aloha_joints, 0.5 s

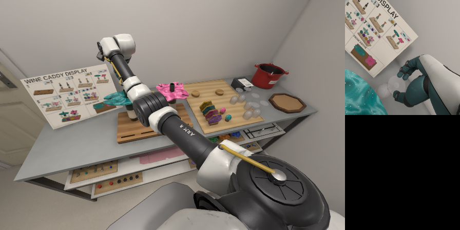R joints 76 -4 44 2 -80 -5, 742 -171 254, 0 0 -100, 99 16 0, 32, tips 15 22 124, 24 68 125, 6 70 125, -10 42 56, -22 41 51. Torso joints 323. Base. Head -35 45. Camera 86 -49 622, 54 -40 -74, -57 -82 3
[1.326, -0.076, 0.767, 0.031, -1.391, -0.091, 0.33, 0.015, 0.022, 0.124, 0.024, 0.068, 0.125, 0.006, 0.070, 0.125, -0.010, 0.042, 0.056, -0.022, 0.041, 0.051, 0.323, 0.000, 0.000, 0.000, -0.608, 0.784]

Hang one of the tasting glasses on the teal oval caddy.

[1.365, -0.191, 0.694, 0.160, -1.392, -0.325, 0.18, 0.016, 0.032, 0.123, 0.024, 0.064, 0.124, 0.006, 0.064, 0.123, -0.010, 0.043, 0.056, -0.021, 0.041, 0.051, 0.323, 0.000, 0.000, 0.000, -0.607, 0.784]
